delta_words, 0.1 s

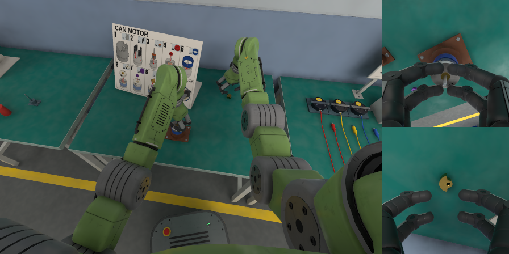R 189 648 621, -6 98 16, -95 0 -32, 36, tips 18 -26 131, 18 26 131, -18 26 131, -18 -26 131. L -59 620 394, 0 100 0, 80 0 -60, 3, tips 18 10 130, 18 -10 131, -18 -10 130, -18 10 130. Base. Camera 690, 0 85 53, 100 0 0

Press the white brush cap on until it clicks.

R open 1t500500500i500500500m500499500r500500500 L down 7 near 1 close 1t500500500i500500500m500500500r500500500 B500500500
